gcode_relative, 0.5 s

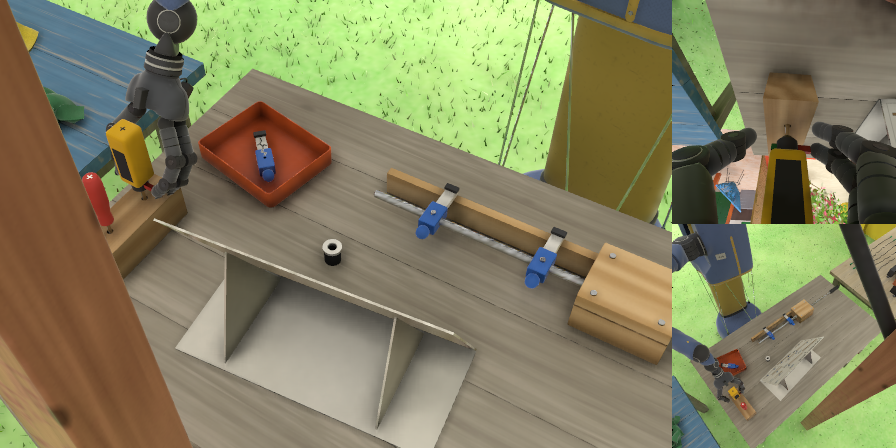R 971 -405 107, 54 8 -84, -15 99 0, 70, tips 0 -47 175, 15 45 176, -15 46 177. Camera 1431 460 1043, -47 -44 -76, -65 76 -4

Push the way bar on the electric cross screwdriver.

G91 G1 X1.3 Y-10.4 Z0.1 A0.0 B0.0 C0.0 S69.5
M100 (middle) 0.0 -2.0 -1.1
